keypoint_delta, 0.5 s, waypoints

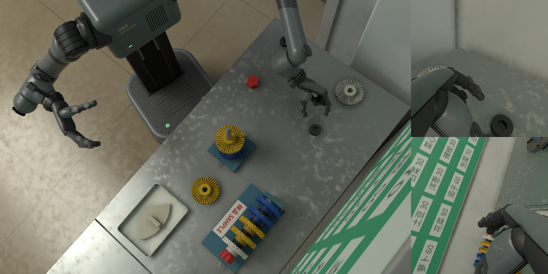R -473 1143 403, 99 -6 -10, -8 34 -94, 96, tips 17 -13 122, 29 106 123, 6 107 125, -18 107 121. L 214 1474 531, 2 75 -67, -99 -9 -13, 37, tips 17 -10 124, 27 -83 125, 6 -44 74, -13 -40 66. Base. Camera 1534, -12 95 29, 99 12 0

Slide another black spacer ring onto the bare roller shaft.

R500500500 L506549460499500502491499497t500500500i501500500m500500500r500499499 B500500500
